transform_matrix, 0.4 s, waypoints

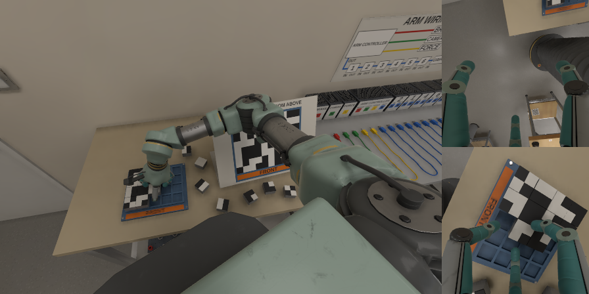R 483 5 55, 8 29 -96, 93 -36 -3, 60, tips 0 -38 147, 33 19 147, -33 19 147. L 354 385 407, 0 0 -100, 0 -100 0, 142, tips 0 82 147, 71 -41 147, -71 -41 147. Base. Head -31 50. Camera 92 -38 671, 55 -33 -77, -52 -86 0
right matrix: 0.352 0.933 0.078 0.483 0.888 -0.359 0.286 0.005 0.295 -0.032 -0.955 0.055; gripper: 0.060; thumb: 0.000 -0.038 0.147; index: 0.033 0.019 0.147; middle: -0.033 0.019 0.147
left matrix: 1.000 0.000 -0.002 0.354 0.000 -1.000 -0.002 0.385 -0.002 0.002 -1.000 0.407; gripper: 0.142; thumb: 0.000 0.082 0.147; index: 0.071 -0.041 0.147; middle: -0.071 -0.041 0.147
base: 0.000 0.000 0.000
head: -0.542 0.874

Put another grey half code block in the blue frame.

right matrix: 0.269 0.961 0.070 0.473 0.927 -0.278 0.251 -0.015 0.261 -0.002 -0.965 0.081; gripper: 0.061
left matrix: 1.000 0.000 -0.001 0.354 0.000 -1.000 -0.001 0.385 -0.001 0.001 -1.000 0.407
